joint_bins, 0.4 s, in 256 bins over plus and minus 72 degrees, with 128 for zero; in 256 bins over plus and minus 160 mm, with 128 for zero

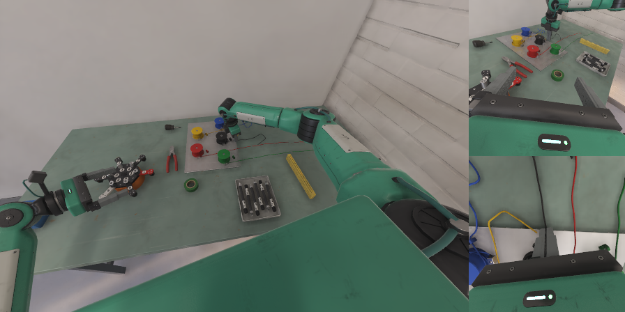R joints 72 28 -85 65 -111 87 128, 720 -247 29, 0 -19 -98, -100 -1 0, 1. L joints 1 36 7 118 96 -69 131, 512 249 188, 39 -87 -30, -91 -41 1, 110. Torso joints 655. Base. Head -20 50. Camera 128 -25 641, 60 -22 -77, -34 -94 0

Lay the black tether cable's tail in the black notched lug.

131 124 124 121 125 122 95 0 128 128 128 128 128 128 128 255 128 128 128 128 128 128
